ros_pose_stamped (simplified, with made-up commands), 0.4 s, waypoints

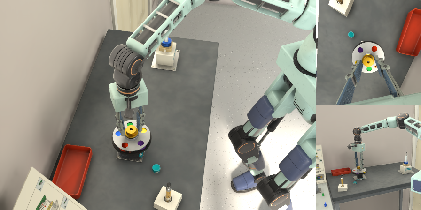R 641 -28 115, 1 0 -100, 100 -1 1, 41. Camera 817 684 1105, -22 -60 -77, -94 34 1
pose: {position: {x: 0.6408, y: -0.0277, z: 0.1153}, orientation: {x: 0.712, y: 0.702, z: 0.001, w: 0.003}}
gripper: {position: 0.0412}

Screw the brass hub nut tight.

pose: {position: {x: 0.6405, y: -0.0281, z: 0.1148}, orientation: {x: 0.318, y: 0.948, z: 0.001, w: 0.000}}
